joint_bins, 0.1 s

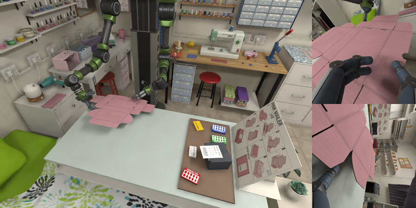R joints 12 27 62 36 -83 -82, 691 -148 385, 37 90 -23, 9 22 97, 126, tips 0 -62 146, 12 104 128, -12 104 128. L joints 7 -9 97 56 -94 -18, 489 71 338, 64 -70 -31, -74 -46 -50, 43, tips 0 69 146, 12 8 133, -12 8 133. Torso joints 617. Base. Camera 1513 447 1156, -76 -15 -63, -21 98 2

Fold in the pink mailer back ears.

125 129 123 134 132 125 255 128 128 128 128 128 128 128 128 128 128 128 128 128 128 128 89 128 128 128 128 128 128 128 128 128 128 128 128 128
